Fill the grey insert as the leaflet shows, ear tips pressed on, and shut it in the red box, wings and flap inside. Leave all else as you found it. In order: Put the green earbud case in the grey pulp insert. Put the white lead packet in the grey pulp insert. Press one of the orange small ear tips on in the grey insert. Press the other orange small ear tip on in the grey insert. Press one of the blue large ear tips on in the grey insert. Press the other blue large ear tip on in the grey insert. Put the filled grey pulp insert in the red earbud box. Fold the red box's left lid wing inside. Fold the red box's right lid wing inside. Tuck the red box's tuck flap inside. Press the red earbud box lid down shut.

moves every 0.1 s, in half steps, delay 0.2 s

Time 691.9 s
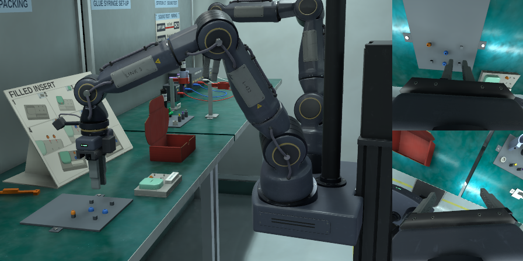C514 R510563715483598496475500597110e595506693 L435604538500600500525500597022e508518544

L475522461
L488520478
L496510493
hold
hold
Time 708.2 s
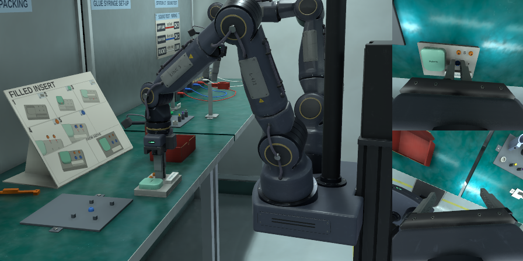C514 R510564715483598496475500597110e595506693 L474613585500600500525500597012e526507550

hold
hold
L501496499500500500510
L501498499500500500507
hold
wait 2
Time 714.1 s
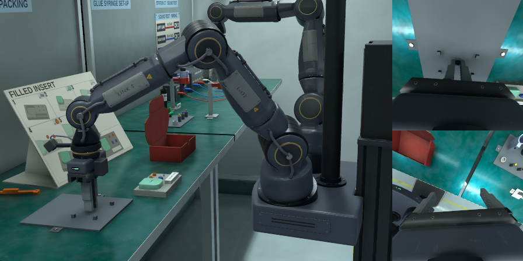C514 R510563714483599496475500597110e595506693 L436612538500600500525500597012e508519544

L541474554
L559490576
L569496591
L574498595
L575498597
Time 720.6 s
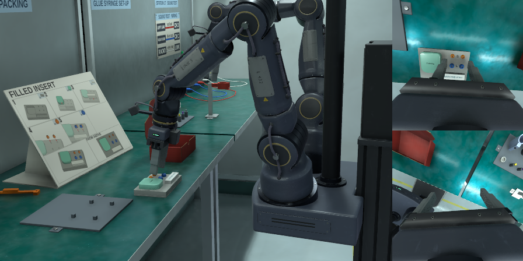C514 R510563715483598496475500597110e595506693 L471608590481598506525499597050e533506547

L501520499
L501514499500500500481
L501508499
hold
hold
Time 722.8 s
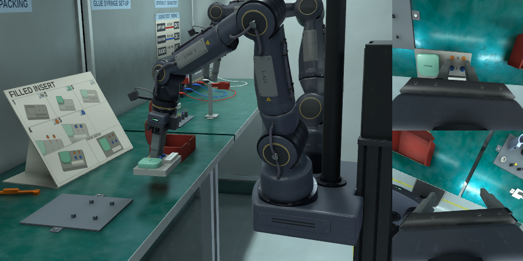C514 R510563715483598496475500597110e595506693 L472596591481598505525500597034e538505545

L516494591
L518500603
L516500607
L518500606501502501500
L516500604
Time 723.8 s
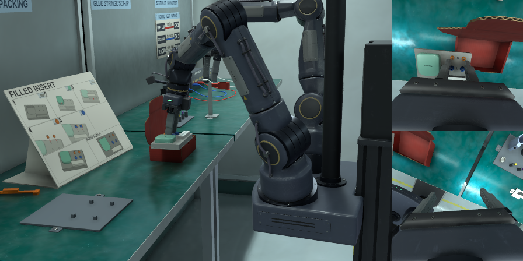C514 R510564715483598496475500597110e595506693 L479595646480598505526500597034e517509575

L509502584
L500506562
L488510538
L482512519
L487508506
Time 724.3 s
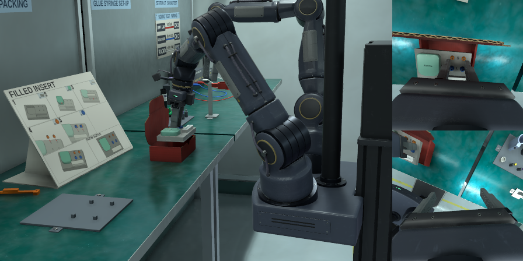C514 R510564715483598496475500597110e595506693 L480597667481598505527501596034e512515592

hold
hold
hold
hold
L497508500
L493520501
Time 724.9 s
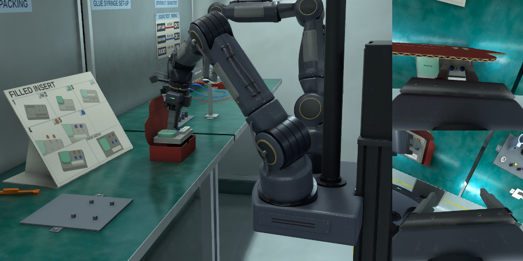C514 R510564715483598496475500597110e595506693 L478598668481598505527500596034e511517593

L493534501
L496540498
L500542497
L500538497
L499526499
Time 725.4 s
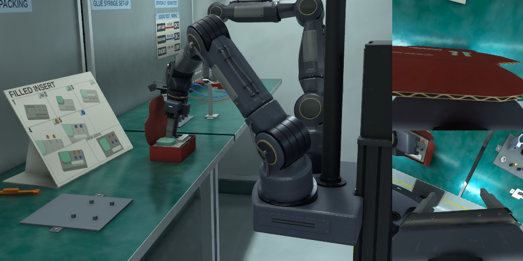C514 R510564715483598496475500597110e595506693 L477608669481598505527500596034e509519597

L500516497
L503506497
hold
L501500499
hold
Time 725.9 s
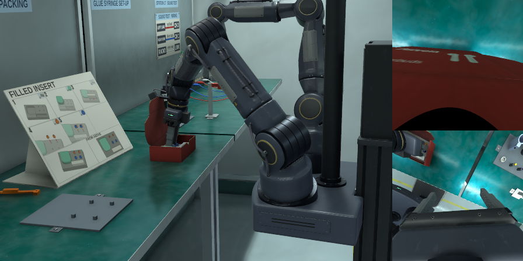C514 R510564715483598496475500597110e595506693 L476612669480598505527500596034e508520598

L501500499500498500510
L501500499500498500503
hold
hold
hold
hold
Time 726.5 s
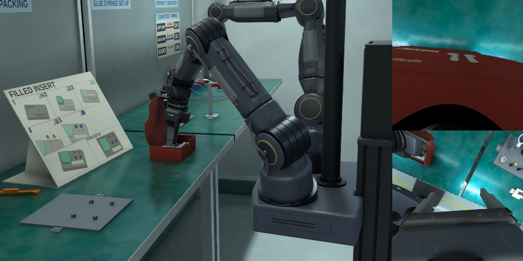C514 R510564715483598496475500597110e595506693 L476612669481598505526500597042e508520598

hold
R489500488500490500460 L500488497
R478504479501480499460 L500476497
R473506476501476499460 L504460496
R474506478501478499500 L510448493
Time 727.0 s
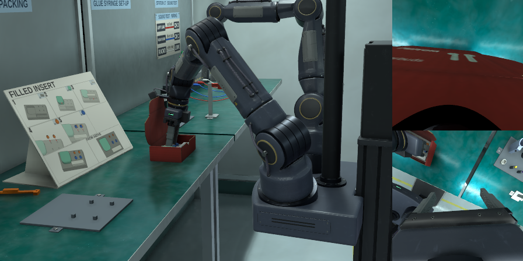C514 R508564713484599495468500595110e593506693 L476610669481598505526500597037e508520597

R473506476500478500500 L515434481
R473506476500476500460 L517426465
R473506476501476499460 L518426448
R473504476501476499460 L516430437500504500483
R473504476501478499460 L505448444501524499500
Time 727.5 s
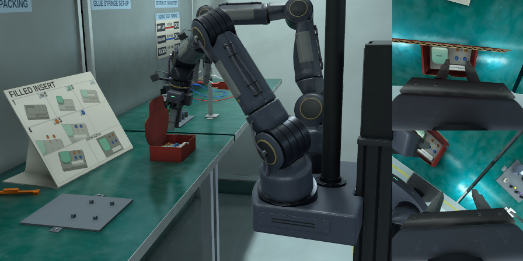C514 R500566707487599492448500585070e585508696 L480592662480598505526500597037e514512587

R473506476501476499464 L494464452499544499500
R473506476500476500500 L484476458499556499500
R473506479500478500500 L481478461499564499500
R475506479501478499500 L481478461499566499500
R473506479501476499500 L479478459499566499500
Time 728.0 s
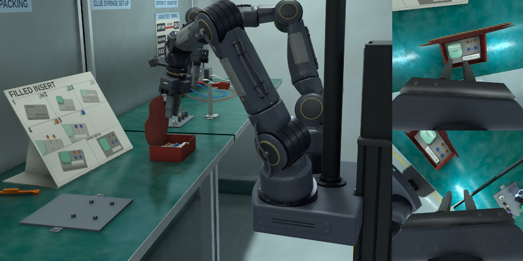C514 R492568701490599490430500572020e576510697 L478583649485598512563500578020e516509571

R474506478500476500500 L479480459500566500500
R474506478500478500500 L478480461499568501500
R475504479501478499500 L476482465497566500500e478512476
R474506480503478500500 L473488470497566500500
R471506477503476500500 L464496479494562500500
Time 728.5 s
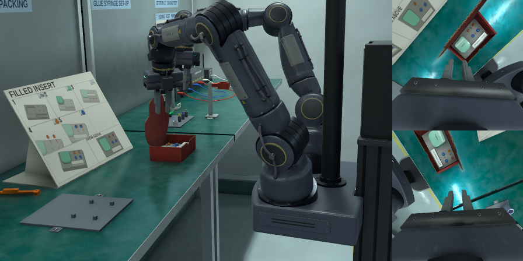C514 R485570695494599489416501555020e567513697 L472577639495598517597500526020e514511561

R474506478501476499500 L461502490492554500500
R475508482500478500500 L459506500490546501500
R478508482501478501500 L464508505491538502500
R482510484501478501500 L480506505496522501500
R485514484501482499500
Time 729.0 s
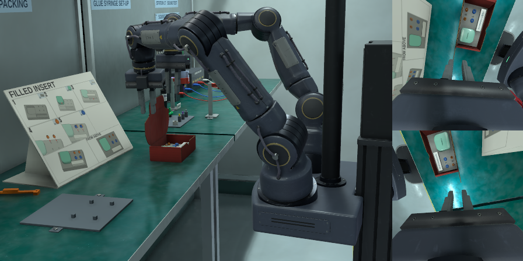C514 R477572690496599490406500535020e558516697 L461578636503599511597499477020e504517565

R489524488501490499500
R491530490
R496520496
hold
hold
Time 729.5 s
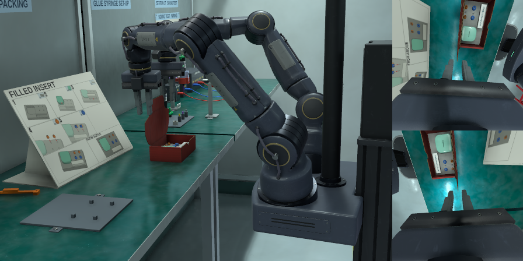C514 R474578687498599490403500526020e554519696 L460578636503599510597499474020e503518566

hold
hold
R502520496 L501520501
R500540494499502501500 L501540504500502500500
R499546496 L503546506
R502542496 L504542504
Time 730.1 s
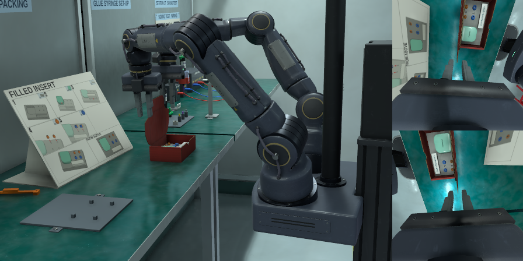C514 R474583687497599490404500527020e554519697 L460583637503599510596499473020e502518566

R502524496 L503524500
R503506497 L501506499
hold
R501498499500500500480 L501500499501500501480
hold
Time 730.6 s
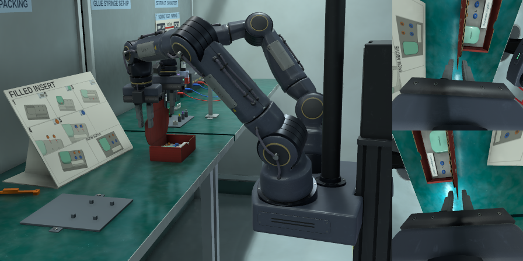C514 R474589686497599489404500527020e553520698 L460589637503599510596499473020e501519566

L503498500
hold
hold
L501498499
hold
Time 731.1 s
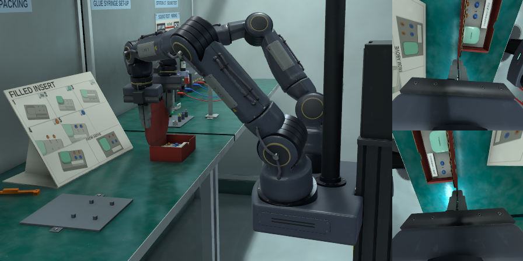C514 R474589686497599489404500527001e553520698 L460589638503599511596500473001e501519566

hold
R503498500501508501500 L503498497499490501500
R507498499501518501500 L506498497499480501500
R509498498501528501500 L509498498500472500500
R510498496501534499500 L509498498500466500500
R510498496500536500500 L511498498499464501500
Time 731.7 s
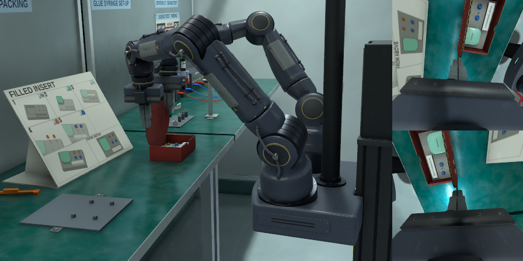C514 R474589686495599490408499539001e555518697 L461589637501599511599500486001e502518566

R510500496501538501500 L513498499499464501500
R512498495501538501500 L513500499500464500500
R510498493501536501500 L511500501500464500500
R507500493501534501500 L511498501499464501500
R509500492500534503500 L511498501500464503500
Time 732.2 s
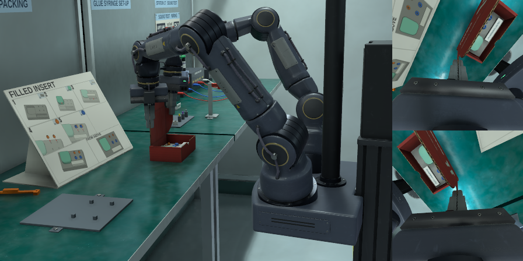C514 R477589684491599493427499568001e559515695 L464589638497599511598501520001e506515566

R509500492500534503500 L511500501501466501500
R509500492501534501500 L511500501501466501500
R507500493500534503500 L510500502501466501500
R509500492500534503500 L511500503501466501500
R509500492501534504500 L511500503503466503500
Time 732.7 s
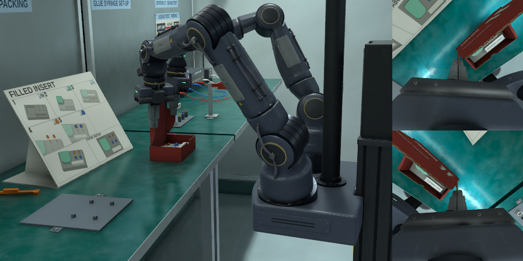C514 R478589682487599496453497588001e562512692 L466589638491599510586502551001e511512567

R508500490500534506500 L513500502503466506500
R509502489500534508500 L514502503504466507500
R510504491501532513500 L515504502507468510500
R512504489501530516500 L515504502508470512500
R512504489501530516500 L515506502509470513500
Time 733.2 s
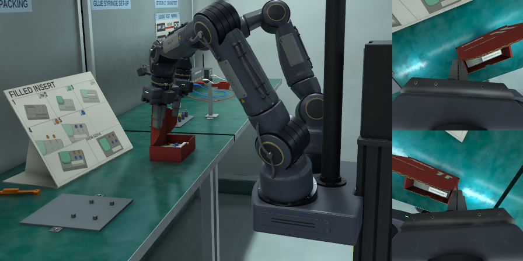C514 R480590680479598501483495598001e567509689 L469590639481598510565505576001e516509567

R512506489499530517500 L514506503509470513500
R512508489498530518500 L514506503511470515500
R510508491498530518500 L515508502513470515500
R510508491496528520500 L515510502513472515500
R512510489497526524500 L515512502515474519500
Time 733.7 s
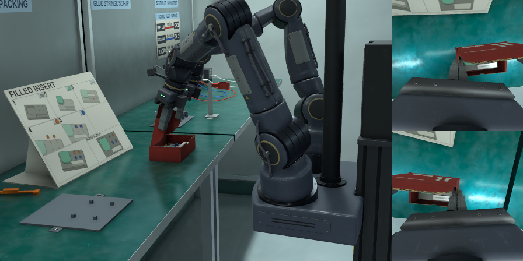C514 R483591677463593509512496599001e575506685 L472591640464593512540504591001e522506567

R513512491499522525500 L517514501515478522500
R513514494502516526500 L516516496513486523500e514496503
R514516495503508527500 L516516496512492525500
R513516496504504526500 L514516495509496524500
R511516498507502523500 L512516495507498523500
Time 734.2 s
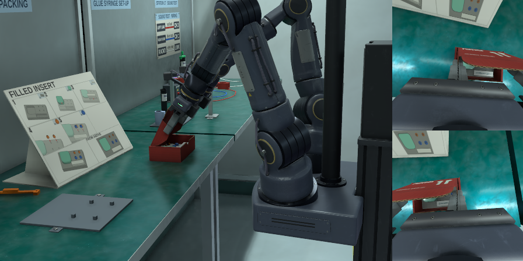C514 R486595675442580517529501596001e582503681 L476595641442580516524499597001e527505569

R511516498508502520500 L509516495506500522500
R511516498506502519500 L509516495505500520500
R508518500506502519500 L509516495506500519500
R507516499503500519500 L507516496506500519500
R507516499503500519500 L507516496505498517500
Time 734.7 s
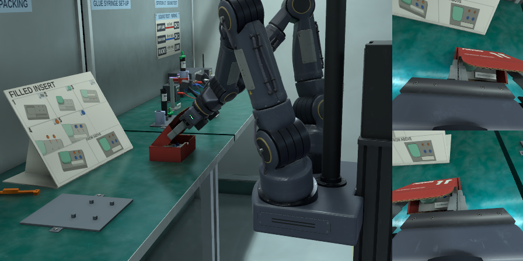C514 R488598675426564522529501596001e581502676 L478598640426564521525498597001e529504575

R504514499504500516500 L507514496504498513500
R503508497 L504508496501500507500
hold
hold
R501502499499500496511
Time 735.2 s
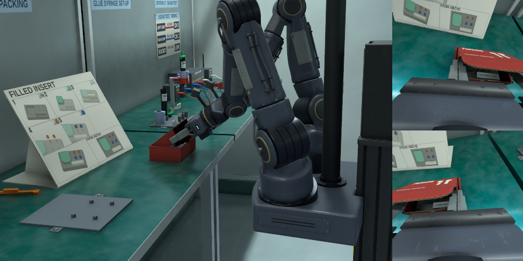C514 R489601675419553523529502596001e575504677 L479601640418553522525498597001e528505582

hold
hold
R501502499499500499500
hold
hold
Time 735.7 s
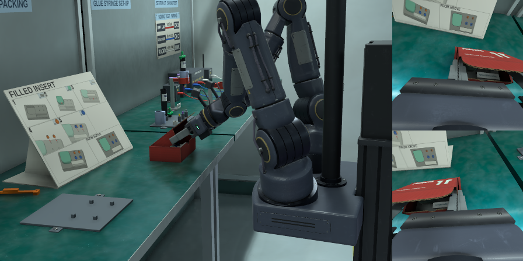C514 R489601674419554523529503596012e575504677 L479601640418553522525498597001e528505582

hold
R514488495
R534474490501502501500
R552458483503502503500
R560448477504500502488
